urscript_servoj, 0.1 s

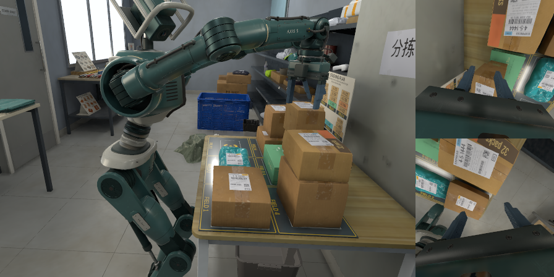R joints 119 16 -111 57 120 -97 -8, 561 -136 1140, -3 -2 -100, 71 -71 -1, 84. L joints 112 10 -104 51 97 -81 -49, 654 92 1132, 37 4 -93, -93 0 -37, 44. Torso joints 398. Base. Camera 384 -987 1307, -12 93 -34, 99 14 3
servoj([2.0698, 0.2777, -1.9404, 0.9962, 2.0868, -1.6917, -0.1330]) # right
rq_move(59) # right
servoj([1.9563, 0.1731, -1.8151, 0.8964, 1.6985, -1.4093, -0.8577]) # left
rq_move(153) # left
set_torso([0.398])
set_base([0.000, 0.000, 0.0000])

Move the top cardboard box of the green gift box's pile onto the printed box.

servoj([2.0719, 0.2790, -1.9403, 1.0014, 2.0869, -1.6913, -0.1304]) # right
servoj([1.9580, 0.1764, -1.8148, 0.9018, 1.6985, -1.4091, -0.8550]) # left
set_base([0.004, 0.023, 0.0486])
